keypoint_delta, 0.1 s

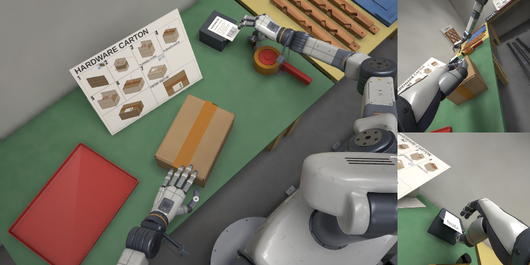R 176 1113 871, -60 71 37, -60 -71 38, 44, tips 15 17 124, 24 76 125, 6 77 126, -10 40 66, -21 39 60. L -59 1085 225, 16 93 33, -40 36 -84, 34, tips 55 -92 66, 26 -137 105, 5 -145 109, -17 -133 108, -41 -114 95. Base. Camera 2030, 0 93 38, 100 0 0

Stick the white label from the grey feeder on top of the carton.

R500500500497497502503503498t500500500i500501500m500500500r500500500l501500500 L500500500502498503499501496t501500500i500499499m501500500r500500500l500500500
